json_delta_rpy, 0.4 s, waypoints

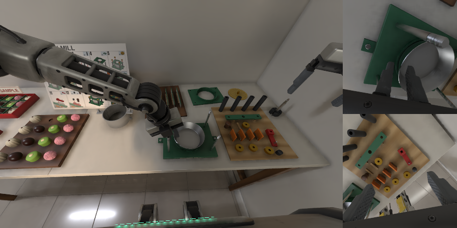R 350 -428 1083, 0 0 -100, -58 -82 0, 93. L 343 -24 908, 4 -31 -95, 15 -94 31, 22. Base. Camera 117 -5 1294, 66 -4 -75, -6 -100 0

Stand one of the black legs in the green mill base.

{"right": {"position": {"x": 93.5, "y": 88.4, "z": -58.8}, "rotation": {"roll": 0.0, "pitch": -0.2, "yaw": -2.1}, "grip": 0.34}, "left": {"position": {"x": 0.0, "y": 119.8, "z": 69.6}, "rotation": {"roll": 7.1, "pitch": 2.9, "yaw": 9.8}}, "base": {"forward": -0.1, "left": 0.0, "turn_left": 0.0}}
